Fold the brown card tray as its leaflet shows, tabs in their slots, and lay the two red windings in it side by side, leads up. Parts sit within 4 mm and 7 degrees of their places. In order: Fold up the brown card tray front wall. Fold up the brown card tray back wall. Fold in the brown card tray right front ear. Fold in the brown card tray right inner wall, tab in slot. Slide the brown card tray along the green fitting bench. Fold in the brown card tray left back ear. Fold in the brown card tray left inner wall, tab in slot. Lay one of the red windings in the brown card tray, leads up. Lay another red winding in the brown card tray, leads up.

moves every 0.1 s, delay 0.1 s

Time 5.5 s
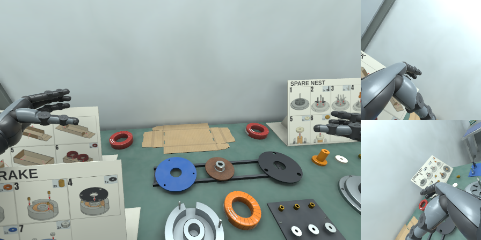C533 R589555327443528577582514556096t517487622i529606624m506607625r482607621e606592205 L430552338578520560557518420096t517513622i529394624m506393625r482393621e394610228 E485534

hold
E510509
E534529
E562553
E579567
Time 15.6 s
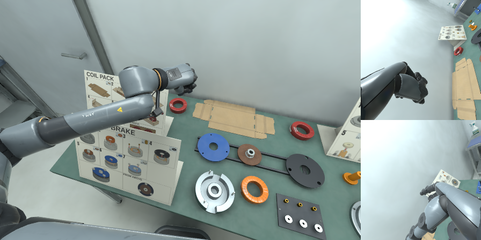C552 R620548291475528593597514522071t517487622i529605624m506544575r487541567e591585171 L510599359526582551414544473000t536438581i521485592m506456575r487460567e398581288 E506552

L498523488483495500500t491520506e499495502
L498514492489497500500
L499506496495499500500t491520507i502469523
Lt491520506i502468524
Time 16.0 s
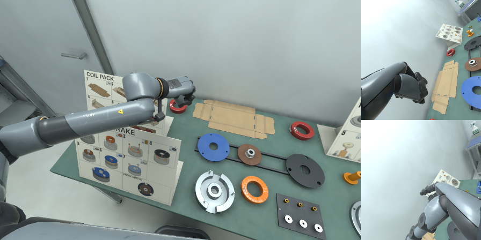C552 R620548291475528593597514522071t517487622i529605624m506544575r487541567e591585171 L509609354524591533417537459000t536438581i521485592m506456575r487460567e397579288 E506552

Lt491520507i502467524
Lt491520506i502466524
Lt491520507
R499500500 Lt491520506i502472522
R498499503502499503500 Lt491520507
R495498507505498507500 Lt491520506i502471523
R492496511508497512500e504504505 Lt491520507i502470523
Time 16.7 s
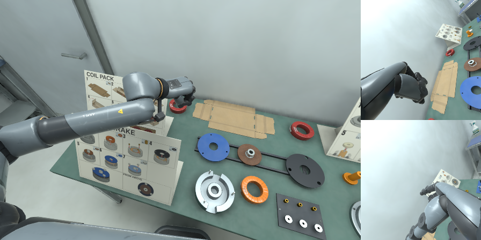C552 R619548291474526593596515523071t517487622i529605624m506544575r487541567e592586171 L509609354524591533417537459000t536438582i521485592m506456575r487460567e397579288 E506552

R489495515511496516500e505504506 Lt491520506
R486493518514494521500e506507510 Lt491520507i502469523
R483491521516492527500e507510513 Lt491520506i502468524
R481489523517491532500e509511516 Lt491520507i502467524
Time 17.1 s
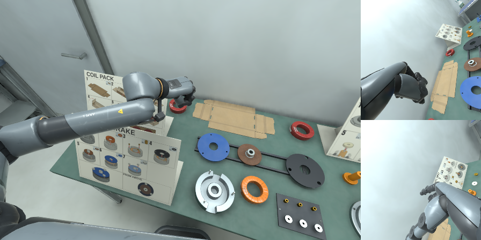C552 R614545297464504593589533533071t517487622i529605624m506544575r487541567e594588174 L509609354524591533417537459000t536438582i521485592m506456575r487460567e397579288 E506552

R481488523517490537500e510512518 Lt491520506i502466524
R481488524517489542500e510513521 Lt491520508
R481488525515488546500e510513523 Lt491520506i502472522
R482490525514486550500e510513525 Lt491520508
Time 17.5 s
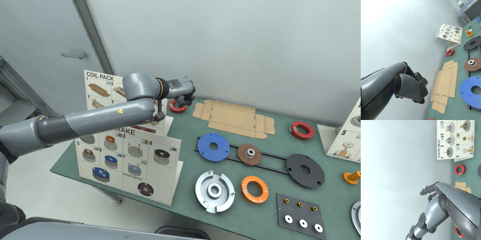C552 R606538307461459583554562556071t517487622i529605624m506544575r487541567e598593182 L509609354524591533417537459000t536438582i521485592m506456575r487460567e397579288 E506552

R483493527512484554500e511512526 L500501500t491520506i502471523
R484498528509482557500e511511528 Lt491521508i502470523
R484503530505481560500e510511529 Lt491520506
R482510532501481561500 Lt491521508i502469522
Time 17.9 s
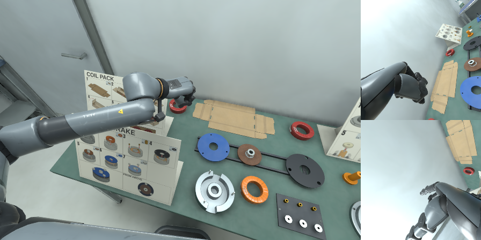C552 R600534318493425566483566573071t517487622i529605624m506544575r487541567e603598194 L509609354524591533417537459000t536438582i521485593m506456575r487460567e397579288 E506552

R479516534499480561500 Lt492520506
R476524535496480561500 Li502467524
R471530536492480560500 Lt491520508
R468536535489481558500e509501530 Lt493518507i502466525
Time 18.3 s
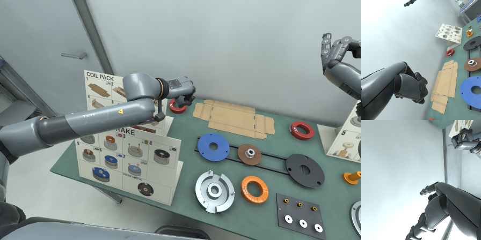C552 R593541333539442571420517558071t517487622i529605624m506544575r487541567e607602208 L509609354524591533417537459000t536438582i521485591m506456575r487460567e397579288 E506552

R464542532487483556500e508499529 Li502472522
R462545527485485553500e507497527
R461548523483488550500e507496526 Lt493518506i502470523
R461550518482491546500e507495525 Lt493518507
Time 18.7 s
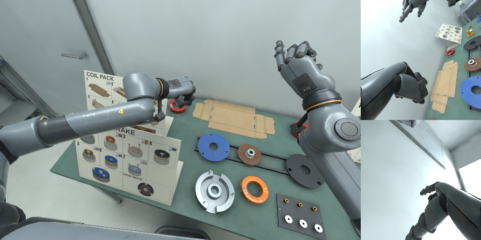C552 R579561348546496588421453539071t517487622i529605624m506544575r487541567e610603221 L509609354524591533417537459000t536438582i521485592m506456575r487460567e397579288 E506552

R463550513482494542500e507494523 Li502469523
R466549509482496538500e506493521 Lt493518506i502468524
R471548504483499533500e505493519 Li502467524
R475545500484502529500e505493518 Lt493518507i502466525
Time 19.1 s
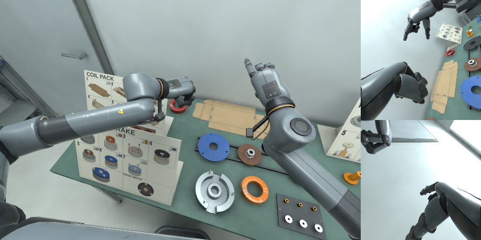C552 R562584355525543587459424550071t517487622i529605624m506544575r487541567e612601231 L509609354524591533417537459000t536438582i521485592m506456575r487460567e397579288 E506552

R479542498485503525500e504493516
R484537497486504520500e504493514 Lt493518506i502472522
R488532495488504516500e503494512
R491527495491504513500e503495509 Lt493518507i502471522
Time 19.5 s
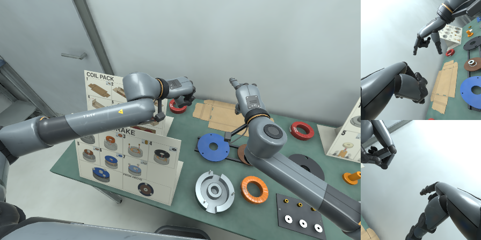C552 R552604354507567574491427568071t517487622i529605624m506544575r487541567e613599238 L509609354524591533417537459000t536438582i521485593m506456575r487460567e397579288 E506552

R494522495493504510500e502496507 Lt493518506i502470522
R497515496495503507500e501497505
R498509498496502504500e501498503 Lt493518507i502469523
R499504499e500499503 Lt493518506i502468525
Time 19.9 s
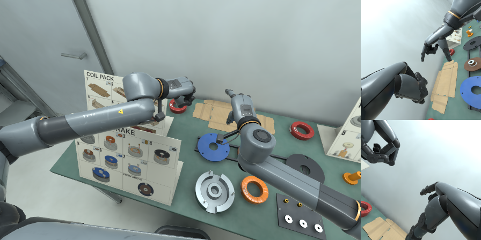C552 R549613352499575566506434575071t517487622i529605624m506544575r487541567e614597241 L509609354524591533417537459000t536438582i521485591m506456575r487460567e397579288 E506552

Lt493518507i502467525
Lt493518506i502466525
Lt493518507i502472521
Lt493518506i502472522
Lt493518507
Lt493518506i502470523
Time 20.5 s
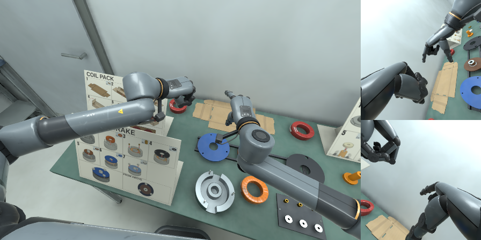C552 R549614352499576565508436576071t517487622i529605624m506544575r487541567e614597242 L509609354524591533417537459000t536438582i521485592m506456575r487460567e397579288 E506552

Lt493518507
Lt493518506i502469523
Lt493518507i502468524
Lt493518506i502467524
Lt493518507i502466524
Lt493518506
Lt494515505i503467524
Lt495515508i503462526
Lt494520524i504447530
Lt493537543i506430530
Lt491561541i508413522
Lt488559520i506439503
Lt489541500i503472496
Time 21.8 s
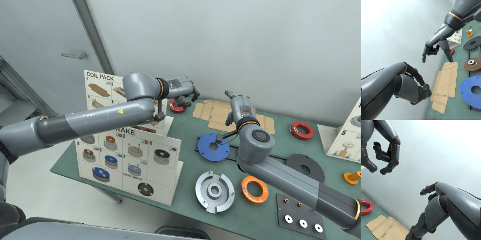C552 R549614352499576565508436576071t517487622i529605624m506544575r487541567e614597242 L509609354524591533417537459014t531469622i527421623m506456575r487460567e397579288 E506552

Lt491522496i501491500
Lt494511497i500498502
Lt497505498
Li500501502
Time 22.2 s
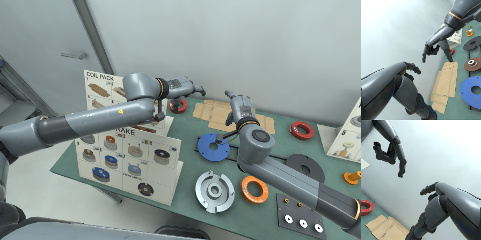C552 R549614352499576565508436576071t517487622i529605624m506544575r487541567e614597242 L509609354524591533417537459069t520510622i529393620m506456575r487460567e397579288 E506552

Lt499501499
Lt499501500i500501501
Li500501501
Lt499500501
hold
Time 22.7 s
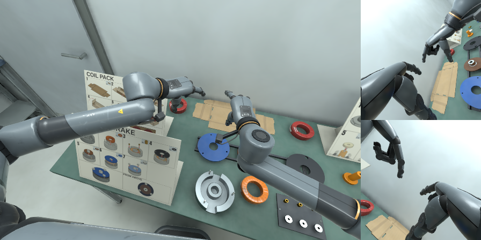C552 R549614352499576565508436576071t517487622i529605624m506544575r487541567e614597242 L509609354524591533417537459072t518513621i529394622m506456575r487460567e397579288 E506552

Li500500501
Li500500501
Li500501501
B500500499
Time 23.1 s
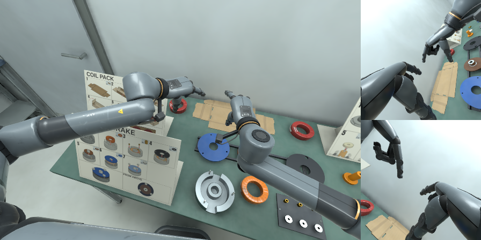C552 R549614352499576565508436576071t517487622i529605624m506544575r487541567e614597242 L509609354524591533417537459071t518513622i529393623m506456575r487460567e397579288 E506552

B500500495
B500500487
B500500478
B500500469
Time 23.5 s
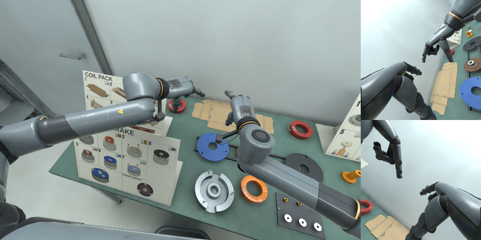C552 R549614352499576565508436576071t517487622i529605624m506544575r487541567e614597242 L509609354524591533417537459071t518513622i529395624m506456575r487460567e397579288 E506552

L502500500 B500500461
R502500499 B500500454
B500500449
B500500443
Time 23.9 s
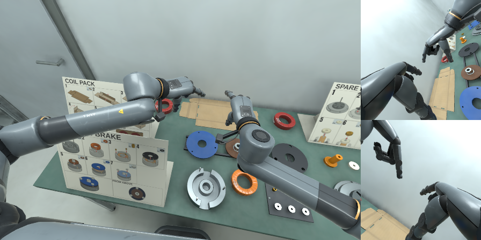C552 R549614352499576565508436576071t517487622i529605624m506544575r487541567e614596241 L509609354524591533417537459071t518513622i529395624m506456575r487460567e397579288 E506552

L501499499 B500500437
B500500431
B500500427
R501499500 B500500423
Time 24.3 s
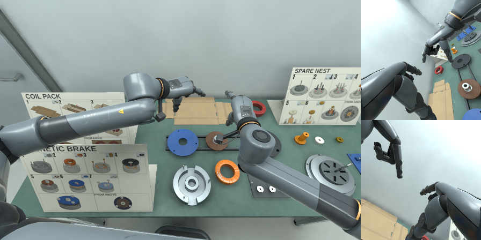C552 R549614352499576565508436576071t517487622i529605624m506544575r487541567e614596241 L509609354524591533417537459071t518513622i529395624m506456575r487460567e398579288 E506552

R501499500500501500500 B500500420
B500500418
R500500499 L500500500 B500500416
B500500416
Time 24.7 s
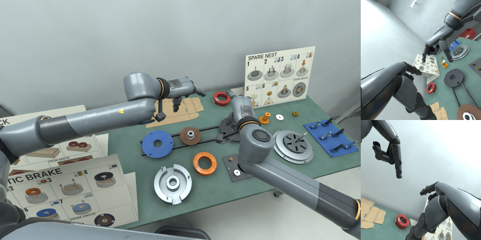C552 R550614352499576564508436576071t517487622i529605624m506544575r487541567e614597241 L509609354524591533417537459071t518513622i529395624m506456575r487460567e397579288 E506552

B500500417
B500500417
B500500419
B500500422
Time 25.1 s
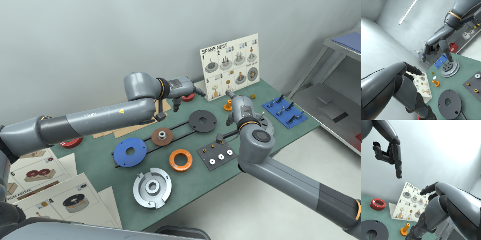C552 R550614352499576564508436576071t517487622i529605624m506544575r487541567e614597241 L509609354524591533417537459071t518513622i529395624m506456575r487460567e397579288 E506552

B500500426
B500500430
B500500436
R499500500 B500500442
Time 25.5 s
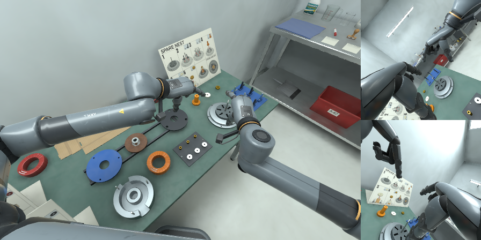C552 R550614352499576565508436576071t517487622i529605624m506544575r487541567e614597241 L509609354524591533417537459071t518513622i529395624m506456575r487460567e397579289 E506552

B500500447
B500500454
L499500500 B500500461
R499500500 B500500470
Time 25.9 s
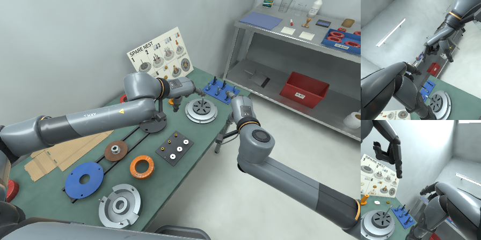C552 R550614352499576565508436576071t517487622i529605624m506544575r487541567e614597241 L509609354524591533417537459071t518513622i529395624m506456575r487460567e397579289 E506552

L498500500 B500500478
B500500486
R498499500500499500500 L498500500 B500500493
B506500498
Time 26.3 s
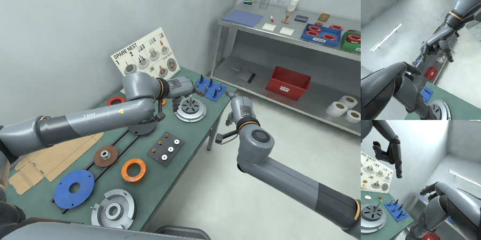C552 R549615352499576565508436576071t517487622i529605624m506544575r487541567e614597242 L509609354524591533417537459071t518513622i529395624m506456575r487460567e397579288 E506552

B518500500
B533500501
L501503506 B545500501
B553500500
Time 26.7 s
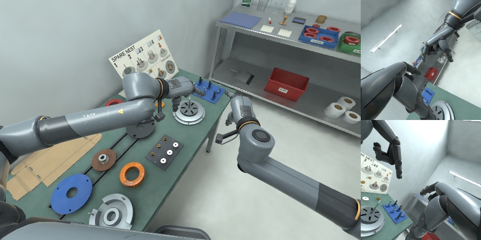C551 R549614353499576565508435576071t517487622i529605624m506544575r487541567e615597246 L509608355524591533417537459071t518513622i529395624m506456575r487460567e398579293 E506552

B556500500
B555500500
B550500500
B540500500
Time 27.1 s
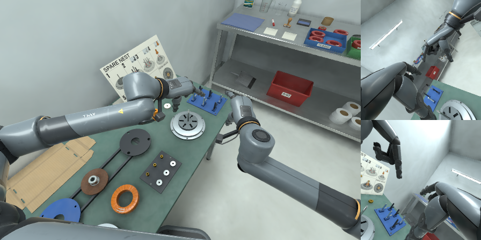C552 R549615352499577564508436576071t517487622i529605624m506544575r487541567e614596240 L509609354524592532417537458071t518513622i529395624m506456575r487460567e397579287 E506552

B527500500
B512500500
B503500504
B501500511
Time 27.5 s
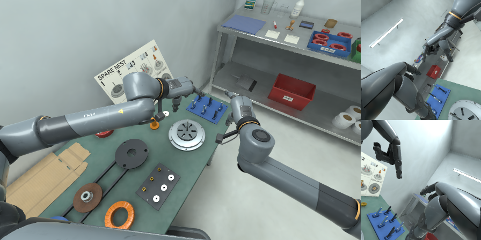C552 R549615351499577564508436577071t517487622i529605624m506544575r487541567e614596239 L509610353524592532417536458071t517513622i529395624m506456575r487460567e397579286 E506552

B504500521
R499501502 L499501502 B506500530
B508500538
R498502504 L498502503 B510500545
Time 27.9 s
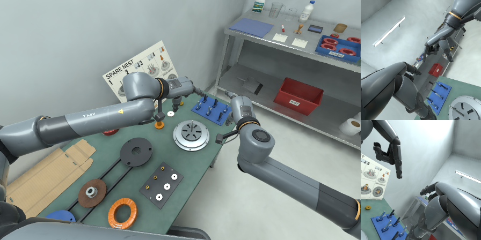C552 R549614352498576565508436576071t517487622i529605624m506544575r487541567e614597243 L509608354524591533417537459071t517513622i529395624m506456575r487460567e397579289 E506552

B512501552
B513501558
L499499499 B515501564
B516501568
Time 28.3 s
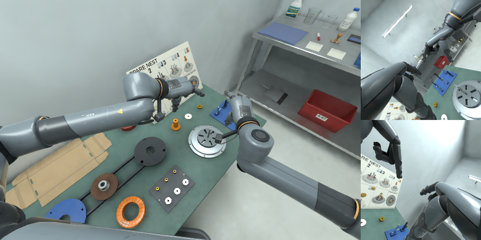C552 R549614352499576565508436576071t517487622i529605624m506544575r487541567e614597242 L508609354524591533417537459071t517513622i529395624m506456575r487460567e397579288 E506552

B517501574
R499500501 B518501578
L498499499500499500500 B518501581
L498499499 B519502583
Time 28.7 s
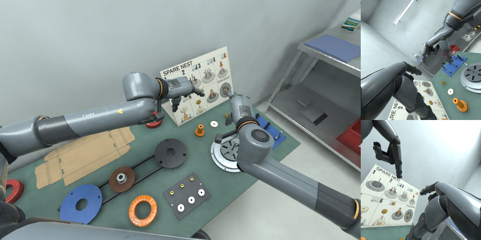C552 R549615352499576564508436576071t517487622i529605624m506544575r487541567e613597242 L508609354524591533417537459071t517513622i529395624m506456575r487460567e396579288 E506552

B519502583
B519502583
B518502581
B518502580
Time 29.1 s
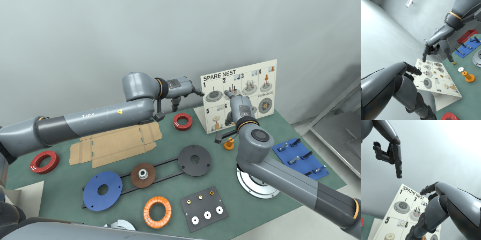C552 R549614352499576564508436576071t517487622i529605624m506544575r487541567e614597242 L508609354524591533417537458071t517513622i529395624m506456575r487460567e397579288 E506552

B518502576
B517502572
B516501567
B514501562
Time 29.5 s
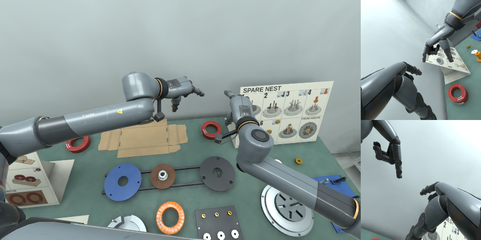C552 R549614352499576564508436576071t517487622i529605624m506544575r487541567e614597242 L508609354524591533417537458071t517513622i529395624m506456575r487460567e397579288 E506552

L501500499 B513501557
B511501551
B510501543
R501500499 B508501535
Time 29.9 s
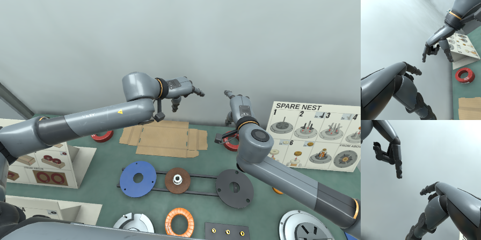C552 R549614352499576564508436576071t517487622i529605624m506544575r487541567e614597242 L508609354524591533417537458071t517513622i529395624m506456575r487460567e397579288 E506552

L501499499 B506501528
L502499499 B504501519
L502499499500501500500 B503501511
R502499499
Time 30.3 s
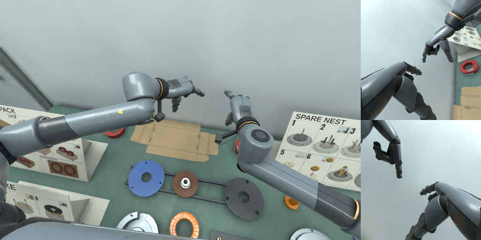C552 R549615352499576564508436576071t517487622i529605624m506544575r487541567e614597241 L509609354524591533417537458071t517513622i529395624m506456575r487460567e397579288 E506552

hold
hold
hold
hold
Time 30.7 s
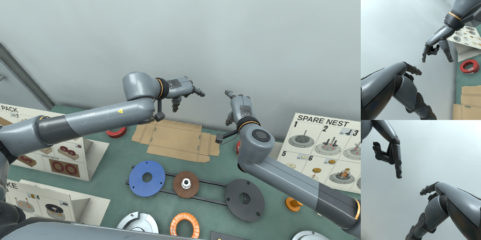C552 R549614352499576564508436576071t517487622i529605624m506544575r487541567e614597242 L509609354524592532417537459071t517513622i529395624m506456575r487460567e397579288 E506552

L500500500
hold
hold
R488510494497500500500t500505501i499490501 L493518503497504506500 B500500500
R477521489494500500500t500510502i499485501 L485537505494509511500
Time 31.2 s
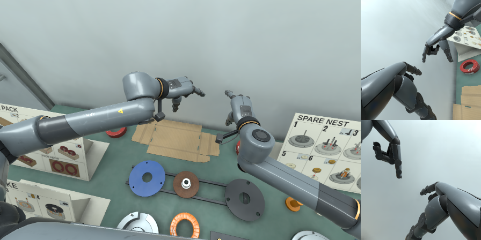C552 R549615352499577564508436576071t517487622i529604624m506544575r487541567e614597242 L509610354523592532416536459071t517513622i529395624m506456575r487460567e397579288 E506552

R472525488493500499500t500511501i499485497 L481544507493511513500
R471525488493500499500t500512499i499487489 L481544508493510513500
R471525487493500500500t500511494i499487485e483515508 L482544507493510513500
R473525486492500500500t500513487i499489489e483513508 L483544505492510514500
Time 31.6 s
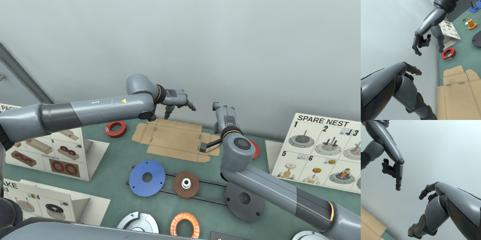C552 R537626346499583556508444583045t517502623i527583617m506544575r487541567e607604243 L500629357509598520406514470071t517513622i529395624m506456575r487460567e398571293 E506552

R474524487492500499500t500512486i500496495e481514506 L483544505492510514500
R473524487493500499500t500510490i500497499e479514505 L483543506493510513500
R472525487493500500500t500499501i500497499e479514505 L483544507494510513500
R472525487493500500500t500503502i499491497m500499497r500500498e478513504 L485544507494510512500
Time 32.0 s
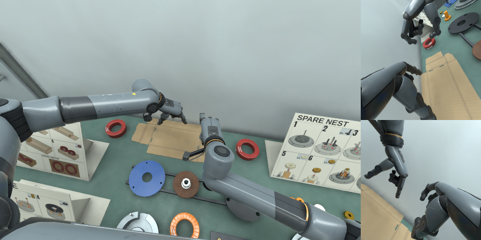C552 R525637340500589546508454588027t517517609i527575609m506544575r487541567e599610246 L492649359491599509401492485071t517513622i529395624m506456575r487460567e405570300 E506552

R473525487493500500500t500503498i500498499m500500499r500499500e477512504 L491541508496509508500
R473525487492500499500t501511495i500496499m500500498r500500499e477511504 L496537509498507505500
R473525487492500499500t501513494i500494498m500500497r500500497e476511504 L499533509499505503500
R473524487493500500500t500499499i500503501m500500501r500500501e476510503 L501529508500504501500
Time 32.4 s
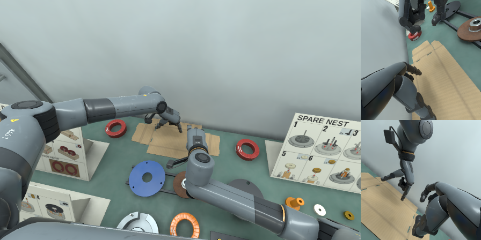C552 R513649334501593536508464593018t518522608i526569607m506544573r487540566e589615248 L488666362481598505402481498071t517513622i529395624m506456575r487460567e416576304 E506552

R472525487493500500500e476509502 L501521505
R472525488493500500500e475508502 L500511502501501500500
R472525487493500500500i500502501e475507502 L500506500
R475523488493500499500e477506502 L500506500
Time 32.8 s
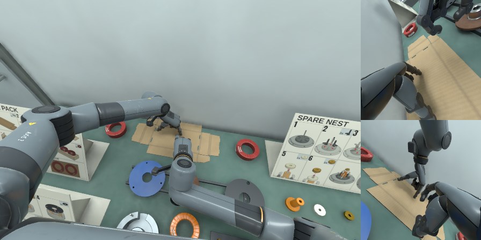C552 R501661329501597526508474596022t517520607i526573609m506544575r487540567e579619249 L489674364481598505402481501071t517513622i529395624m506456575r487460567e423581305 E506552

R485514492e485504501
R495504498e495501500
L500504500
hold
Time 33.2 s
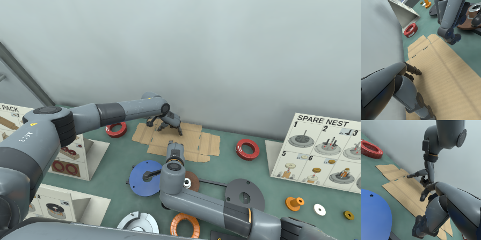C552 R496666326502598521508479597023t517519607i526573609m506544575r487540567e572621250 L489675365482598506402482501071t517513622i529395624m506456575r487460567e423582305 E506552

hold
hold
R501500502 Li500499500
hold
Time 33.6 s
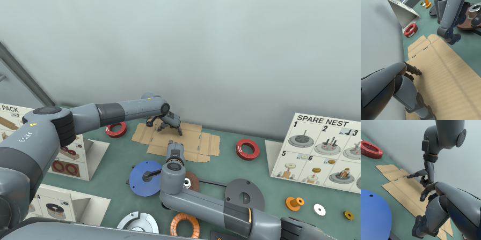C552 R496666326502598521508479597023t517519607i526573609m506544575r487540567e572621250 L489675365482598506402482501071t517513622i529395624m506456575r487460567e423582305 E506552

hold
hold
hold
L500506500
R500501501 L499508499i500498499
